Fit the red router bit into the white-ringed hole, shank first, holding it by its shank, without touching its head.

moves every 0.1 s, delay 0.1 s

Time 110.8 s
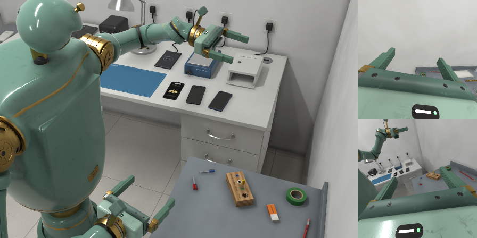C538 R487677403557507582582505443110e396714364 L550641511587507451450512414110e465670592

hold
L500499500
L500498499498500499500
L501496498496501498500
L502493496493502497500
L503490494491502496500
L503487492489504494500e505508495
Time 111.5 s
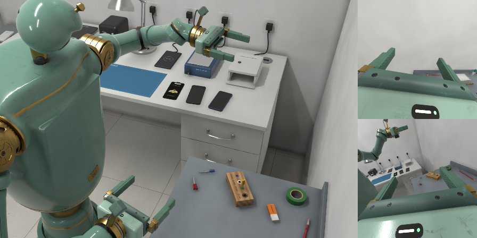C538 R487677403557507582582505443110e396714364 L551639510586499449449506414110e466672590

L502485489487506493500e505508495
L500484485485508492500e507512492
L497484480485510491500e510514490
L492484474485514491500e512515488
L488485468486518491500e514515486
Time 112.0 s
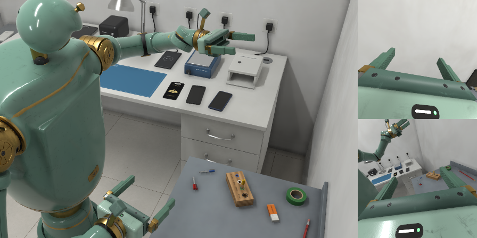C538 R487678403557507582582505443110e396714364 L550631501575474439435493424110e470678586

L481488462488521491500e515513485
L474493455490525491500e517512483
L466499449494529491500
L459506443499532492500e522509479
L452515440504534494500e524505477
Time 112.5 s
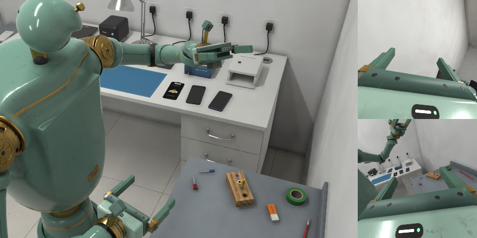C538 R487677403557507582582505443110e396714364 L536629477536455418408495462110e480684576

R499499500 L446527439511536495500e525501476
L442539441518537496500e526498475
L440551445525536497500e528494474
L443562454531533498500e527490474
L448571464537529498500e526486474
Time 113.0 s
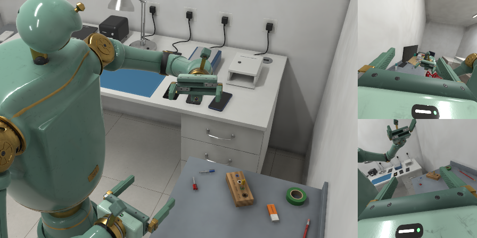C538 R487677403557507582582505443110e395714364 L510647450482480404402502518110e491684565

L457578476542524497500e526482474
L469580489545518496500e524479475
L481580501547512495500e523477475
L494575512547506492500e520475477
L506567521546501490500e518475478
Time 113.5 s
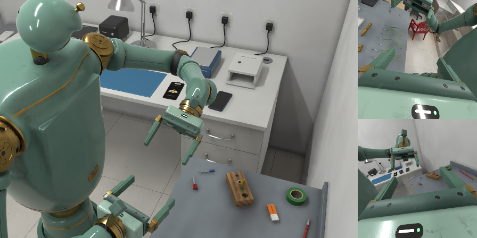C538 R487677403557507582582505443110e396714364 L493688442452549427413480544110e503676552

L516556527544496487500e515474479
L524547531541492485500e513475480
L529535532536489484500e511476483
L530525532531488485500e509478485
L529516529526488485500e507479487
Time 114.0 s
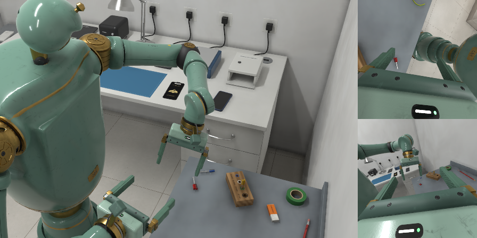C538 R487677403557507582582505443110e396714364 L505714459477595481403479512110e511662541

L527509526522489486500e505482488
L523504521517491487500
L518501516512493489500
L512500512509495492500
L507500507505497496500
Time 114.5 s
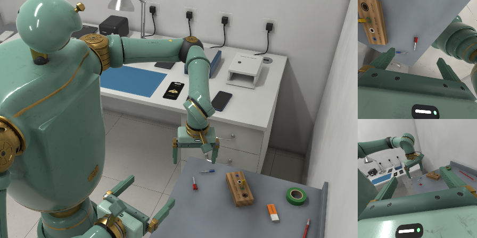C538 R487677403557507582582505443110e396714364 L516717469498600507400499492110e512655536

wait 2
L499499500500500500500
hold
R500500500 L499501500
R500506500e495498490 L499506500e501504499
R500514500e491500481 L500514500e504510499
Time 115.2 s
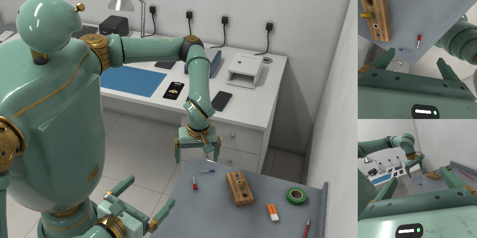C538 R487678403557507582582504443110e395714363 L517718470499600508400500491110e513655536

R500523500e490505478 L500522499e505516499
R501527499e491509482 L501527500e506520499
R500526500e492511486 L500526501e506520499
R499523500e495512488 L499522501e506520499
R499520500500500501500e497512488 L499520500e506519500
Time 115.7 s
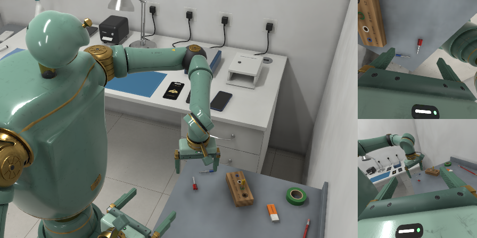C538 R487691403557507582582504443110e390718354 L517731470499600508400500491110e516664536

R499519500e497511488 L500520500e506519500
R499515501e498509487 L500515500e506516500
R498508501500500499500e498504488 L499507501e505509500
Re499499492
hold
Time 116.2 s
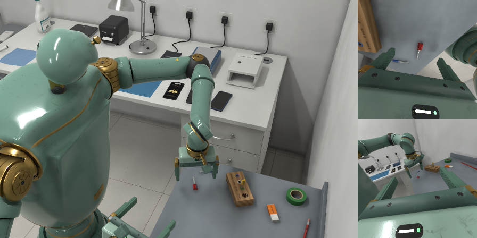C538 R487697403557507582582505443110e389722349 L517737470499600508400500491110e518671536

hold
hold
L499502501500499500460
R500500500 L498504503500498500460
L497507505500498500460
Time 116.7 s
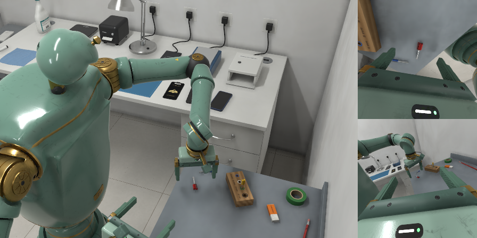C538 R487697403557507582582504443110e389721348 L517738470499600508401500490078e518671536

L496510506500498500460
L497513505500498500460
L499514503500499500484
L499512502
L499510501
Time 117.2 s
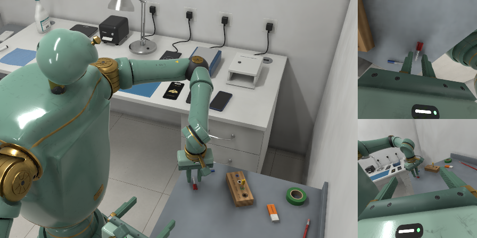C538 R487697403557507582582504443110e389721348 L516744472499600508401500488024e517674538

L499506501
hold
hold
L500500500500500500476
hold
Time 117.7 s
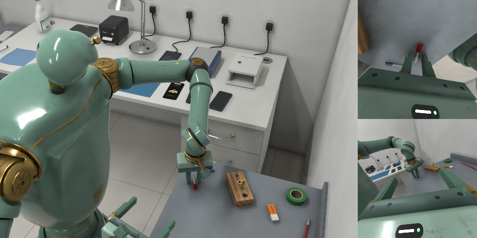C538 R487697403557507582582504443110e389721348 L516746472499600508401500488024e517676538

hold
hold
hold
hold
L501492500497501501500
L503484499493501502500
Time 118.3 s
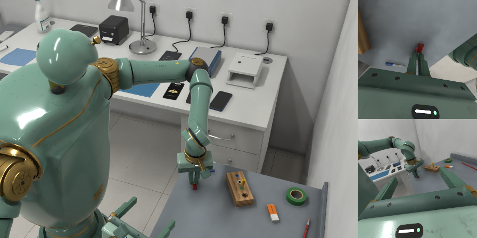C538 R487697403557507582582505443110e389721348 L516746472499600508401500488007e517676538

L507479499486503503500
L511478498480505504500
L517478498476506505500
L522480499475505505500
L525483500475505504500
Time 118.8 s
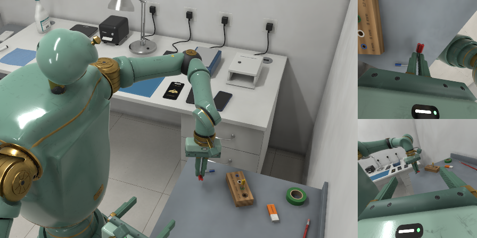C538 R487697403557507582582504443110e389721348 L522735471492597477400491497007e513676552

L528485500475505503500
L530488500475505502500
L532491500474504502500
L532494500474504501500
L531495499475503501500
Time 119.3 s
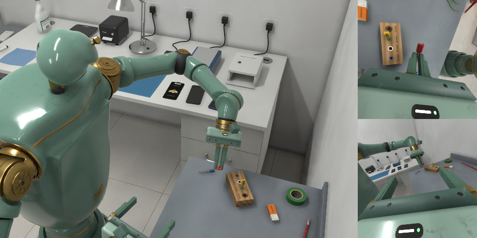C538 R487697403557507582582505443110e389721348 L537728472483577438401487511007e505682563

L528497498475503500500
L525500497475503500500
L522503496474502500500
L518504494475502500500
L510504494479501499500
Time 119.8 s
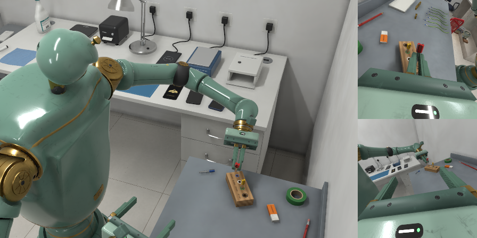C538 R487697403557507582582504443110e389721348 L551728470479542412402494521007e504693560

L505504494484501499500
L501504496490500499500
L500504496495500500500
L500502497498500500500
L499501498
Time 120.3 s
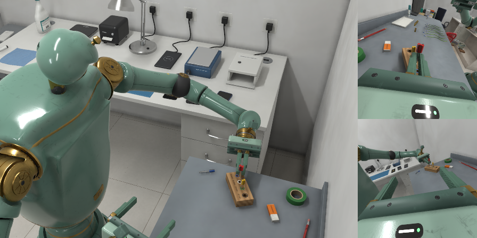C538 R487697403557507582582504443110e389721348 L554730468478523405402500522007e504702554

hold
hold
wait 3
L500503497499500500500
L500507495
L500508495
